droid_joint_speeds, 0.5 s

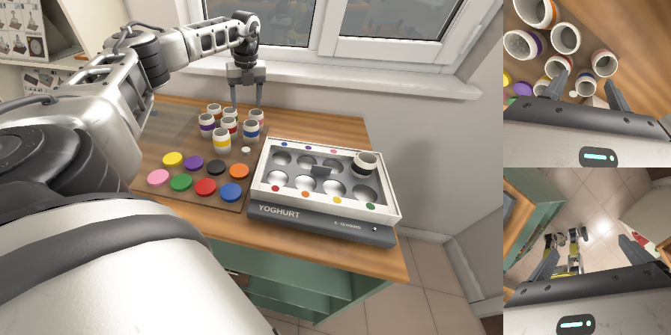R joints 149 70 -120 122 -60 102 -129, 310 -290 285, 0 0 -100, 0 -100 0, 110. L joints 91 59 -88 56 -92 91 53, 510 506 130, 2 2 -100, 83 -56 0, 68. Torso joints 390. Base. Head 46 45. Camera 97 58 445, 49 50 -71, 72 -70 0

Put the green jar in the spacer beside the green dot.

[0.00, 0.00, 0.00, 0.00, 0.00, 0.00, 0.00, 0.00, -0.04, -0.08, 0.01, -0.61, -0.02, -0.05, -0.17, 0.37, 0.000, 0.000, 0.000, 0.000, 0.00, 0.00]
